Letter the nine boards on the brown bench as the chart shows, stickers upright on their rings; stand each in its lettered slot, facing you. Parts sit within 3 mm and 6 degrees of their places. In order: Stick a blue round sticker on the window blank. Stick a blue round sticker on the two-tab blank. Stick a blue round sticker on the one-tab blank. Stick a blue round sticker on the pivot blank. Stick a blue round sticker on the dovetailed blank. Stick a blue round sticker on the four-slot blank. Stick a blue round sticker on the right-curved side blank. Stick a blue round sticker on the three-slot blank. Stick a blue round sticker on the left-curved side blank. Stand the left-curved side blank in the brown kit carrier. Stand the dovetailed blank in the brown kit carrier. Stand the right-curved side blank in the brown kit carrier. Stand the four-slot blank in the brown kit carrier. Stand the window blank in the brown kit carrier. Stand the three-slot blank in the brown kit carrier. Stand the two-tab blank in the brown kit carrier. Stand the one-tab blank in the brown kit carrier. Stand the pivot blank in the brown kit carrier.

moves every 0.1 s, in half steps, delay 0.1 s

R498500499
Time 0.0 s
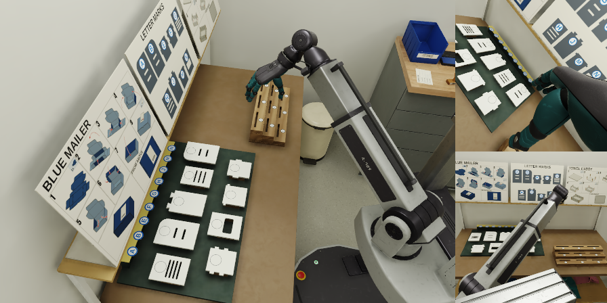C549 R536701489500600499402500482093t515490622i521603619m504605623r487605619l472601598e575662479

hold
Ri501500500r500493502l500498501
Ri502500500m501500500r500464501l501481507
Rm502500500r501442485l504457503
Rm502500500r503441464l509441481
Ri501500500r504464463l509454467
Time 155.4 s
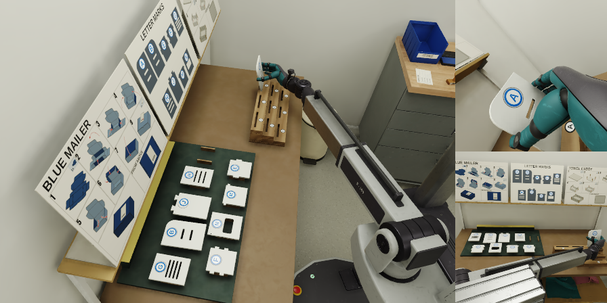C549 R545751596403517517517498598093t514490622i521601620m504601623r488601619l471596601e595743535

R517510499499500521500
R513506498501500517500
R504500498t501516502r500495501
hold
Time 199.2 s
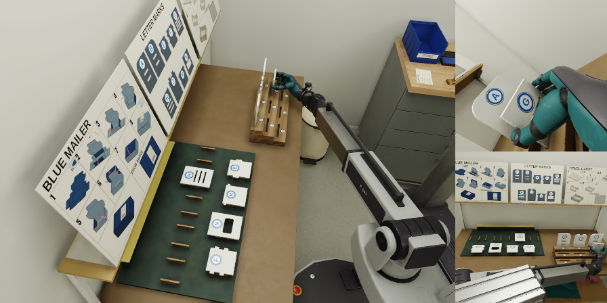C549 R563761593401501517517499599090t515497622i521603619m504601622r488601620l471597601e610758533

Rr500504499
Rr500503499
Rt500499500i500499501m501500500
hold
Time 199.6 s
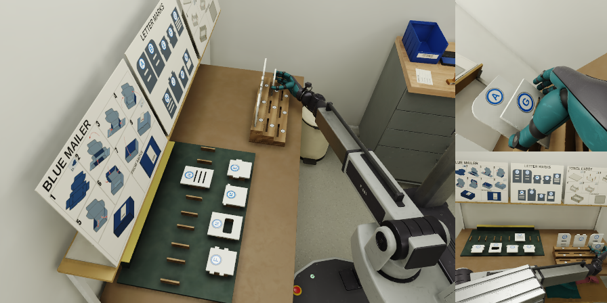C549 R563761593401501517517499599093t515490622i521608616m504606622r488605619l471602598e610758533

Ri500498501m500499500
R514494492499500497500i500498501
R535486484498500492500i500497502
R547472461496500479500
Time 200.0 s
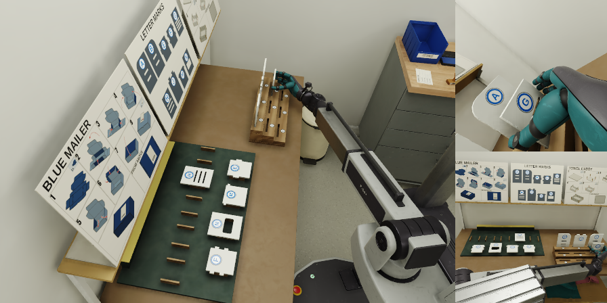C549 R564760592401502517517499599093t515490622i521606618m504605622r488606619l471602598e611757532

R548462433494500464500
R535458404491500453500
R520460386491500450500i500501500m500501500r500501500
R501466379492500451500t500498499i500502499m500502499r500502499l500502499
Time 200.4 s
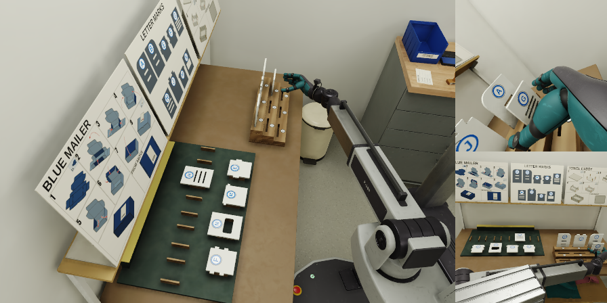C549 R573755579405525517517500599093t515490622i521604619m504605622r488606619l471602598e619742519

R481474376493500454500i500502499m500502499
R465482376492500455500
R455488377492498460500
R444494380492498463500
